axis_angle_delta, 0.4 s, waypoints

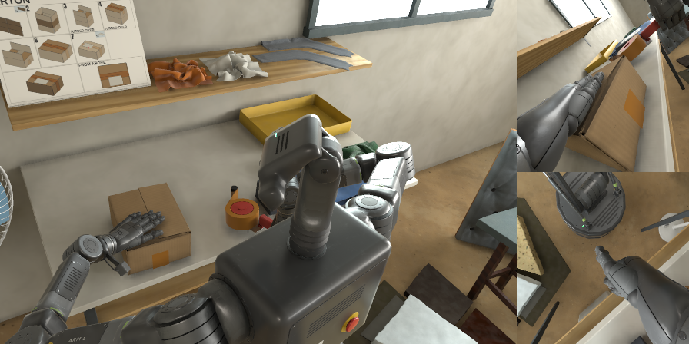R 287 -347 837, 0 -67 -74, -12 73 -67, 0, tips 65 95 79, 22 50 78, 5 47 75, -12 48 76, -29 55 83. L 508 66 851, 15 -41 -90, -30 85 -44, 31, tips 57 -103 75, 27 -145 95, 4 -153 102, -17 -145 98, -40 -122 85. Base. Camera -310 439 1805, 57 -56 -60, -64 -76 10

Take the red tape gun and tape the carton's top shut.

right position: 0.9 3.9 6.0; rotation: 0.74 0.32 -0.59 11.1; thumb: -0.1 0.0 0.0; index: 0.0 -0.1 -0.3; middle: 0.0 -0.2 -0.5; ring: 0.0 -0.1 -0.3; little: -0.1 -0.1 -0.2
left position: -0.1 0.1 -0.3; rotation: 0.78 0.63 -0.04 0.9; gripper: 3.0; thumb: -0.1 0.0 0.0; index: 0.0 0.1 0.1; middle: 0.0 0.2 0.2; ring: 0.0 0.0 -0.1; little: 0.0 0.0 0.0
base: 0.0 0.0 0.0
